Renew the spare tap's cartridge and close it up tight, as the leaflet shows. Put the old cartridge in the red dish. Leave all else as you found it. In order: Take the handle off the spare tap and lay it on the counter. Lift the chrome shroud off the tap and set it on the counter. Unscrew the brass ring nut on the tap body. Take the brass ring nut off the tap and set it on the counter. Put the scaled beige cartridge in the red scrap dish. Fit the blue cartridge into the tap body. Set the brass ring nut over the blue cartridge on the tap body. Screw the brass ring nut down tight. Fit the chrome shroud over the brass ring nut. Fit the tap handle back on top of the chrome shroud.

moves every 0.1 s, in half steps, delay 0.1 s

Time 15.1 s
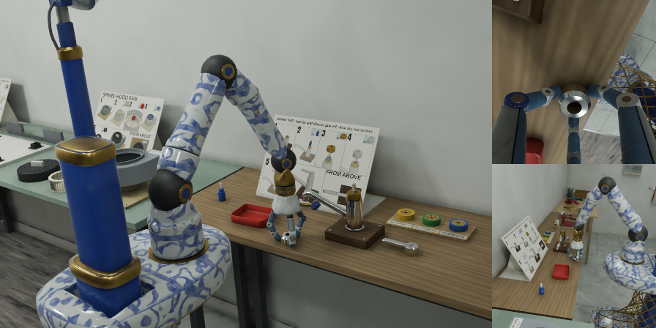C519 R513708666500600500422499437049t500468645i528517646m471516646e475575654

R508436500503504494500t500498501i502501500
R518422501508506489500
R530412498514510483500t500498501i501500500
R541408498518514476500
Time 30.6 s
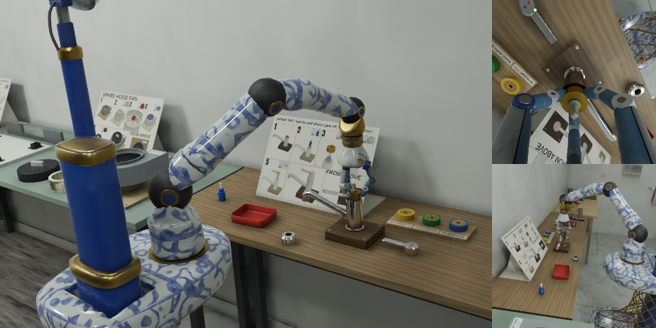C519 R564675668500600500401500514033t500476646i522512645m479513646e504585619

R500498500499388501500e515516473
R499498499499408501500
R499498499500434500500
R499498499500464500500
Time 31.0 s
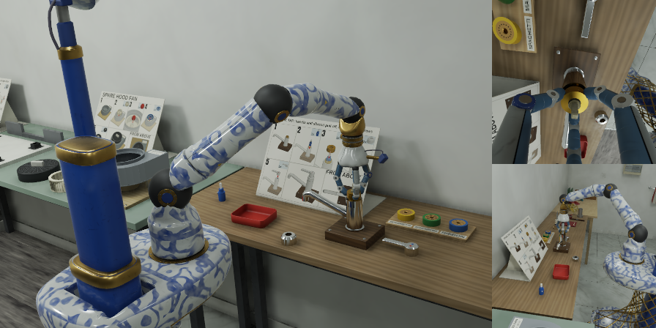C519 R564675668500600499416499445033t500476646i522512645m479512646e508588614

R499498499500486500500
hold
Rt500533481i461479470
Rt500526487i469483480m532482479
Rt500509496i488494495m512493495
R500496500t500499500i500500501m500500501
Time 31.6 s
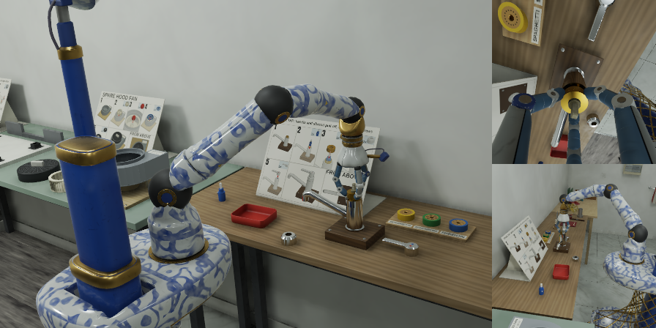C519 R564675668500600499423499436033t500476646i522512646m478512646e508589613

R500496500t500499500i501500500m499500500
R500496500500504500500t500499500i501501500m499500500
R500496500500524500500t500499499i501501499m499501499
R500498500500548500500t500495499i504503499m496503499
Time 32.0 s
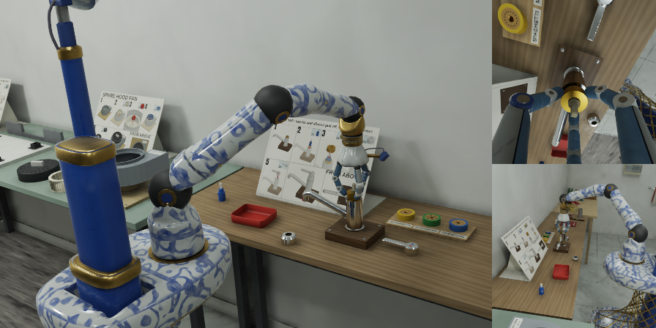C519 R564674668500600499421499438039t500473646i524514646m476514647e508589613

R500500500501578499500t500491500i507504500m493504499
R500500500501602499500t500493501i505503501m494503500
R499498499500614500500
R499500499500616500500
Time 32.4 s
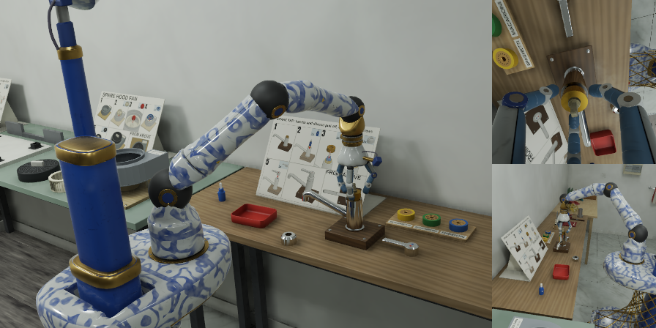C519 R564674667500600500400500494053t500465646i530517646m470517646e506586616

R500500500500614500500
R500498500500614500500
R500498500500614500500
R500498500500616500500
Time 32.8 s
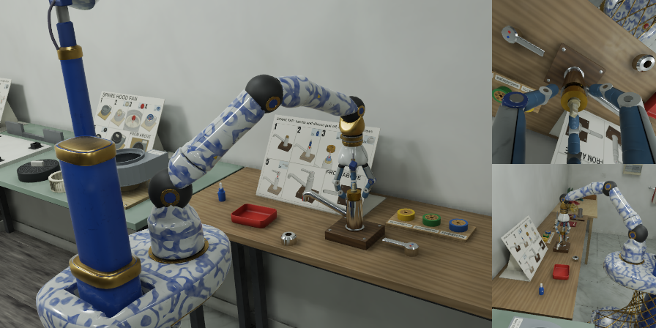C519 R564674667500600500429500570054t500465647i530517647m469517646e503583621

R500500500500616500500
R500500500500614500500e490496519
R500500500500614500500
R500500500500616500500
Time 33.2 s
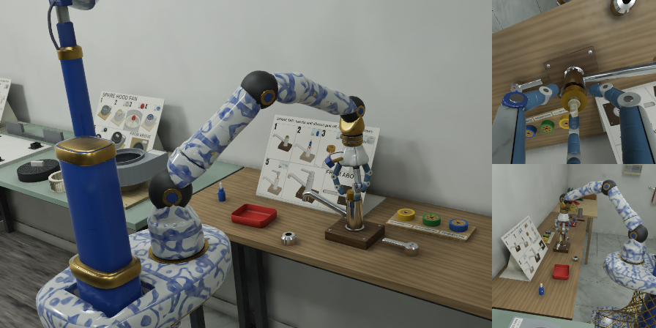C519 R563674667499600500504500600054t500465647i530517647m469517646e500582626

R500500500499616499500
R500500500499614499500
R500498500501614499500
R500498500501614499500
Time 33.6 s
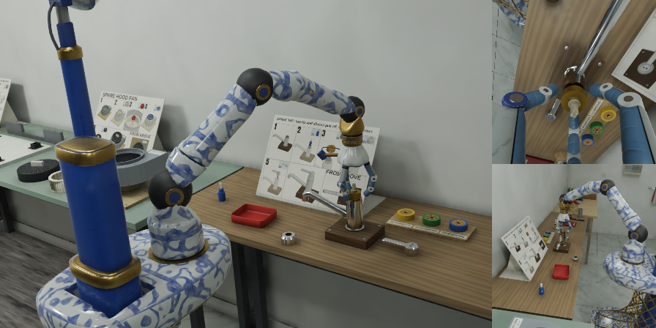C519 R563675667499600499576501564054t500465647i530517647m469517646e498581631

R499500499501616499500
R500500500500616500500
R500500500500614500500
R500500500500614500500
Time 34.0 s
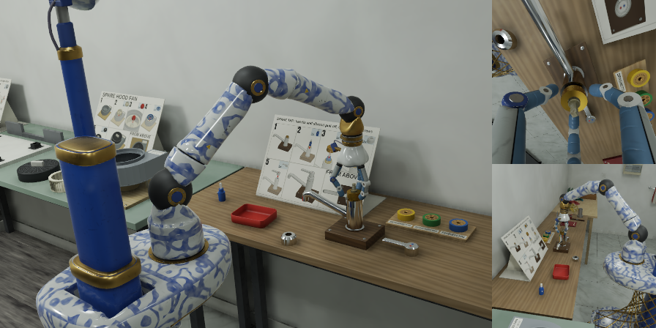C519 R564674667499600499599500486054t500465647i530517647m469517646e495580636

R499500499501614499500
R500500500501616499500
R500500500500616500500
R500500500500614500500
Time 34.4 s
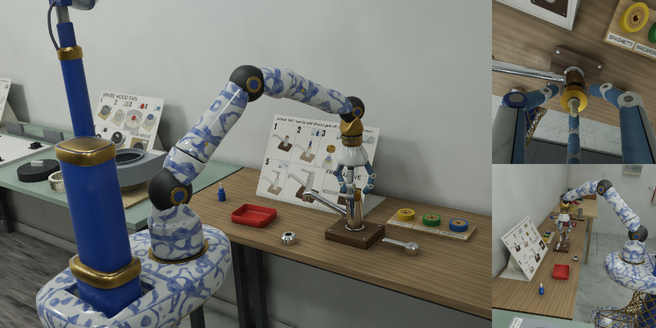C519 R563675667500600500556500417054t500465647i530517647m469517646e493581641

R500498500499614499500e490502519
R497500500499614499500
R500500500500616500500
R500500500501616499500
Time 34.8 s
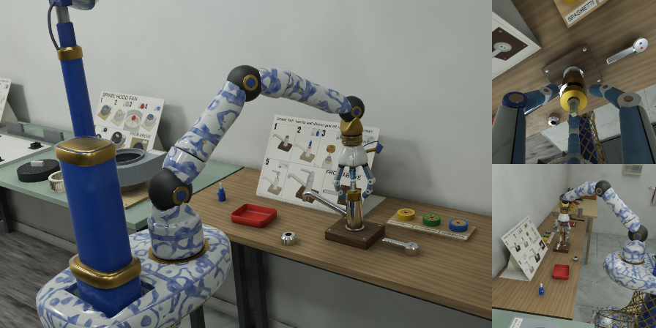C519 R563675667499600499477499403054t500465647i530517647m469517646e491581646

R500500500501614499500
R499500501500610500500
R500500500500592500500
R500500500500568500500
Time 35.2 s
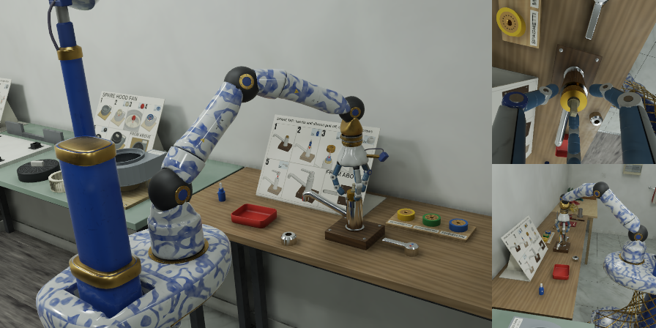C519 R563675667499600500414499449054t500465647i530517647m469517646e489583651

R499500499500536500500
R500500500500512500500
hold
R500498500
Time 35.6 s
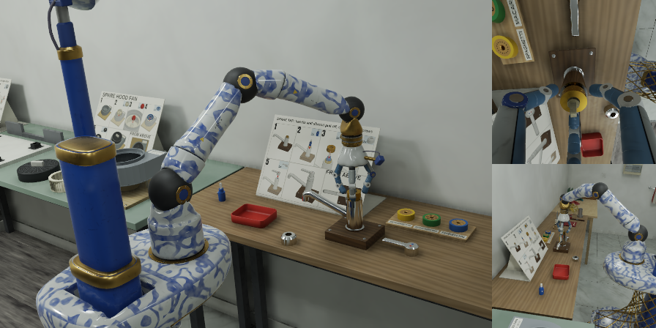C519 R563675667500600500405500470054t500465647i530517647m469517646e489584653

hold
hold
R500502500t500505500i495497500m504498500
hold
R500502500t500505500i495497500m504498500
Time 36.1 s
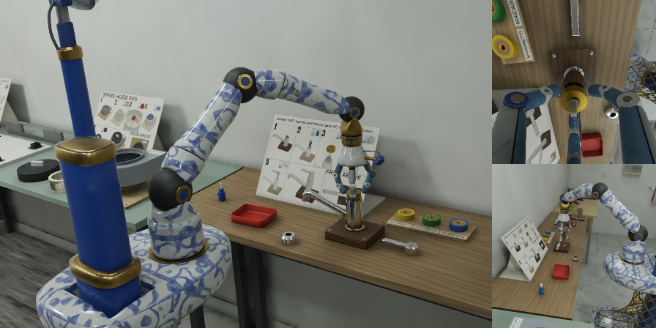C519 R563675667500600500405500470049t500467647i528516647m471517646e488584653

Rt500505500i495497500m504498500
Rt500505500i495497500m504498500
Rt500505500i495497500m504498500
Rt500500499i500500499m504498500
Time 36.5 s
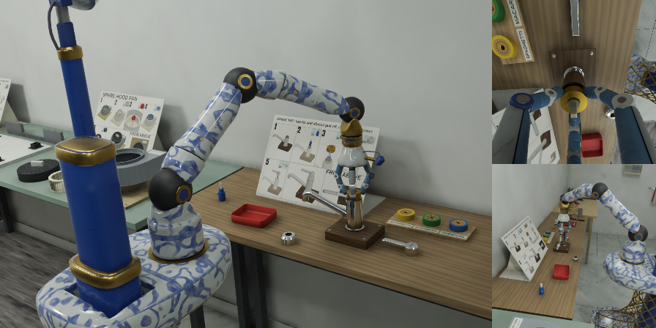C519 R563675667500600500405500470039t500473647i523513647m476514646e489584653

R500500500500496500500t500500499i500500499m504497500
R500500500500478500500t500514495i483490492m515491493
R500500500500452500500t500525490i470482483m526485485
R500498500500422500500t500526488i468481480m529484481
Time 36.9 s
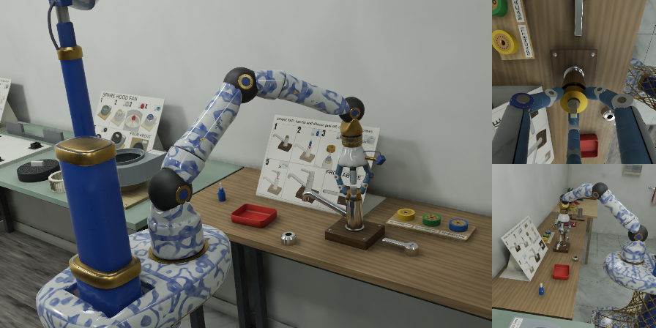C519 R563675667500600500408499460035t500474646i521513646m478512646e489584653

R500498500500402500500i470481481
R500498500500392500500t500528485i467479477m532482478
R500498500500388500500t500531483i465477473m536480474
R500498500500388500500t500534480i462475469m539479470
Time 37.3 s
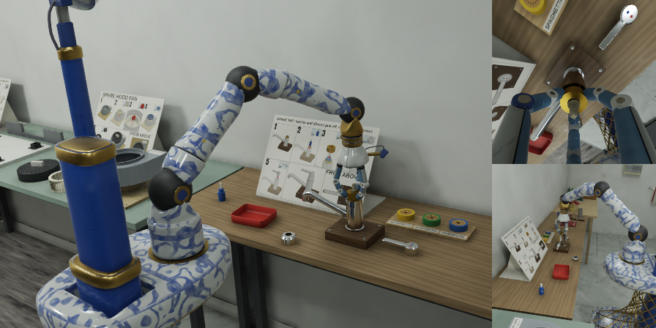C519 R564675667500600500456500410033t500475646i520513646m478512646e490583649

R500498500500388500500
R500498500499388501500
R500498500499388501500t500533481
R499498499500388500500
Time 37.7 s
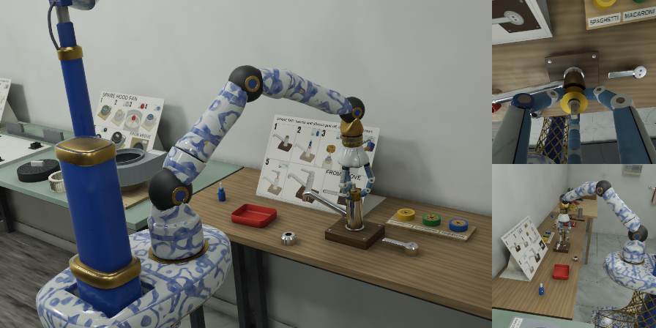C519 R564675667499600499535500406033t500476646i520513646m479513646e492581644

R499498499500388500500
R500498500500388500500
R500496500499388501500
R500496500500390500500
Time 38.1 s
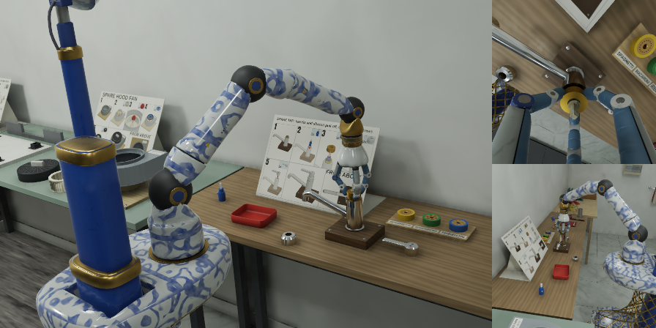C519 R563675667500600500592500461033t500476646i520513646m479513646e494581639

R500498500500390500500m538477469
R500498497500388500500e514500469
R501498499499388501500
R501498499499388501500
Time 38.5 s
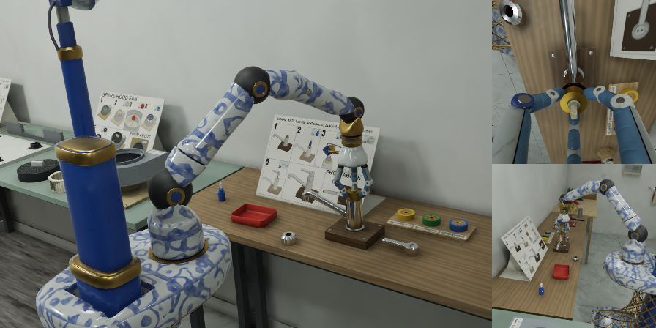C519 R563675667500600500592500539033t500476646i520513646m479513646e496580634

R500498500500388500500
R500498500500388500500
R501498499500388500500
R501498499499390501500
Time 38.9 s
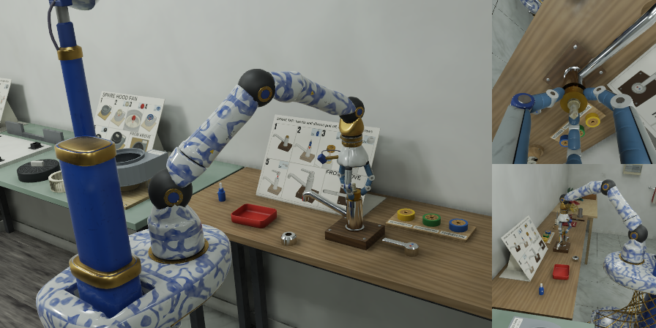C519 R563675667500600500535501594033t500476646i520513646m479513646e499581629

R501498499500390500500
R500498500500388500500
R500498500500388500500
R500498500500388500500
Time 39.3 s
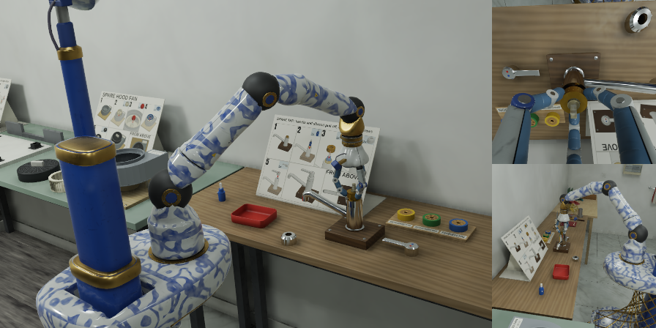C519 R563675667500600500457500590033t500476646i521513646m479513646e501582624

R500498500500388500500
R500498500500388500500e515514473
R500498500500388500500
R500498500500388500500
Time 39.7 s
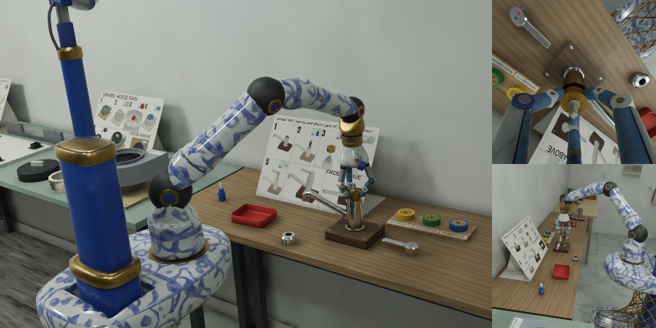C519 R563675667500600500405500531033t500476646i520512646m479513646e504585619

R500498500500392500500
R500498500499410501500
R500500500500434500500
R500496500500464500500
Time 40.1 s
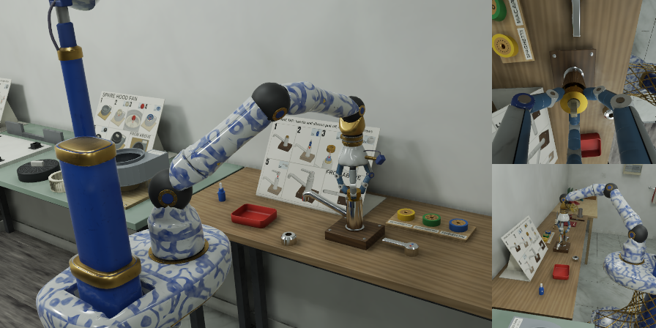C519 R563674668499600499408499462033t500476646i521512646m479513646e507587615

R500492500
Rt500531483i465476473m536478472
Rt500525487i471479480m530481479
Rt500524488i472480482m528482481
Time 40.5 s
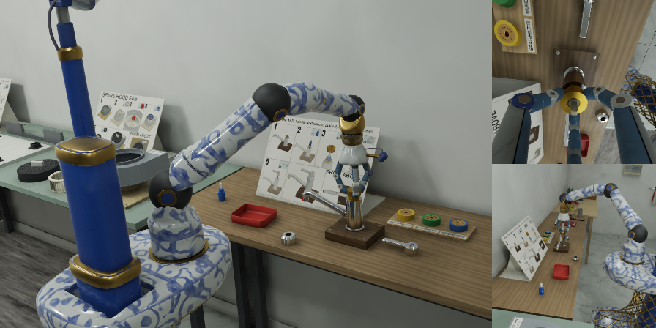C519 R564674667500600499412499452033t500475646i521512646m479513646e507588614

R500498500i472481482
hold
hold
R500478500
